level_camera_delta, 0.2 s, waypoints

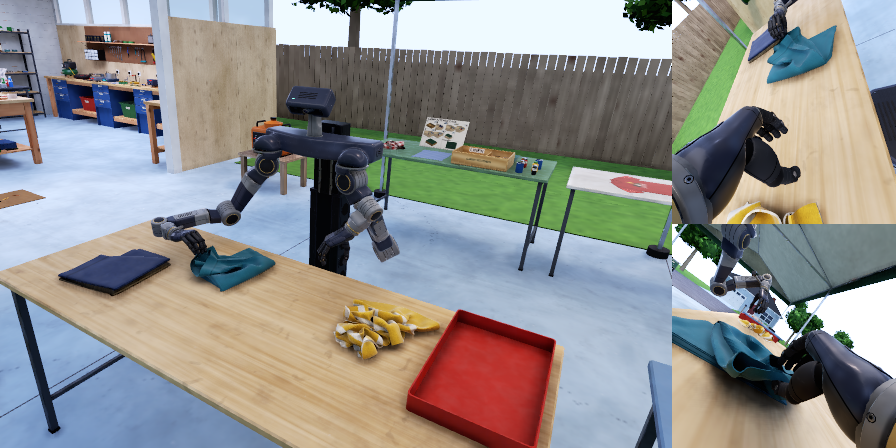R -509 766 1553, 62 67 -40, 56 -74 -37, 24, tips 15 27 125, 21 66 125, 4 66 125, -12 67 122, -27 69 109. L 24 691 1376, 0 100 0, 100 0 -5, 57, tips 15 -11 124, 21 -83 126, 4 -83 125, -12 -84 122, -28 -85 109. Base. Camera 1627, 2 37 93, 100 -4 0

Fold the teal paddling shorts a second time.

R472473518505501507514t500492500i500508500m500508500r500508500l500508500 L500500500500500500499t500500500i500501500m500500500r500500500l500499500 B500500500
